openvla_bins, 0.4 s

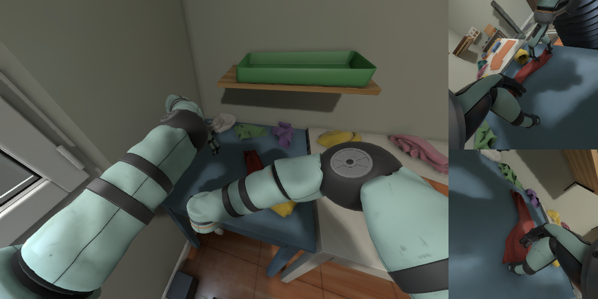R 42 191 527, 18 64 75, 67 -63 39, 43, tips 12 11 105, 17 67 105, 4 68 105. L -68 8 608, 8 73 68, -90 -24 36, 52, tips 13 -7 105, 18 -72 106, 3 -72 105. Base. Head 17 29. Camera 1258, -8 -73 -68

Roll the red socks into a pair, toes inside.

128 130 130 128 128 128 136 128 129 128 128 128 128 128 127 128 128 128 128 128 128 128 166 128 128 128 128 128 128 128 128 128 128 128 128 128 128
